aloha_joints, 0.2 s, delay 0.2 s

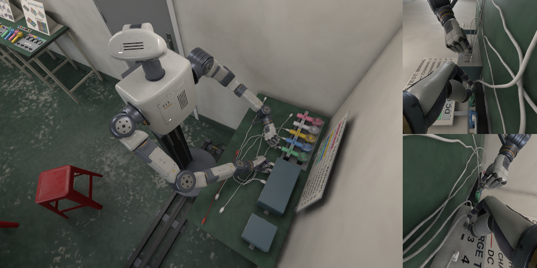R joints 48 -1 -100 57 -38 -9 34, 547 197 50, 78 24 -58, -28 96 2, 2, tips 16 35 124, 16 59 125, 6 45 62, -10 43 56, -22 41 51. L joints -10 37 -7 79 -47 33 19, 504 355 52, 82 4 -57, -25 93 -28, 0, tips 15 -37 124, 17 -58 125, 7 -45 62, -10 -43 56, -22 -41 51. Torso joints 859. Base. Camera 647 -280 1214, -41 30 -86, 73 68 -11
[-0.179, 0.648, -0.120, 1.371, -0.813, 0.578, 0.338, 0.00, 0.015, -0.037, 0.124, 0.017, -0.058, 0.125, 0.007, -0.045, 0.062, -0.010, -0.043, 0.056, -0.022, -0.041, 0.051, 0.845, -0.009, -1.745, 0.993, -0.671, -0.165, 0.590, 0.02, 0.016, 0.035, 0.124, 0.016, 0.059, 0.125, 0.006, 0.045, 0.062, -0.010, 0.043, 0.056, -0.022, 0.041, 0.051, 0.859, 0.000, 0.000, 0.000]

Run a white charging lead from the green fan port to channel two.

[-0.154, 0.645, -0.127, 1.348, -0.815, 0.583, 0.337, 0.00, 0.020, -0.075, 0.103, 0.023, -0.022, 0.103, 0.007, -0.045, 0.062, -0.011, -0.044, 0.055, -0.021, -0.041, 0.051, 0.843, -0.010, -1.743, 0.989, -0.674, -0.160, 0.591, 0.00, 0.019, 0.068, 0.108, 0.024, 0.021, 0.101, 0.006, 0.045, 0.062, -0.010, 0.043, 0.055, -0.021, 0.041, 0.051, 0.859, 0.000, 0.000, 0.000]
